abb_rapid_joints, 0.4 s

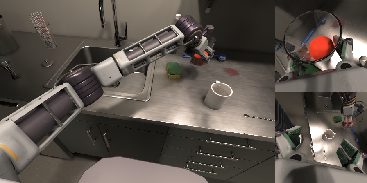R joints 13 61 26 128 -75 99 -23, 427 -317 449, 33 57 -75, 90 -43 6, 112. L joints 70 1 -61 67 -135 63 21, 747 -175 300, 55 -44 -71, -60 -80 2, 83. Torso joints 347. Camera 106 10 690, 67 12 -74, 17 -98 0
T_ROB_R: MoveAbsJ [12.7,60.6,25.7,128.5,-74.9,99.0,-23.0], vmax, fine, tool0;
T_ROB_R: g_MoveTo 111.9;
T_ROB_L: MoveAbsJ [69.8,1.3,-61.1,67.2,-134.7,63.3,20.9], vmax, fine, tool0;
T_ROB_L: g_MoveTo 82.5;
Set_torso [346.5];

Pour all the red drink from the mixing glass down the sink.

T_ROB_R: MoveAbsJ [12.5,60.5,25.8,128.5,-75.0,99.1,-23.1], vmax, fine, tool0;
T_ROB_R: g_MoveTo 112.0;
T_ROB_L: MoveAbsJ [65.4,16.5,-57.2,84.4,-129.3,68.2,20.8], vmax, fine, tool0;
T_ROB_L: g_MoveTo 70.2;
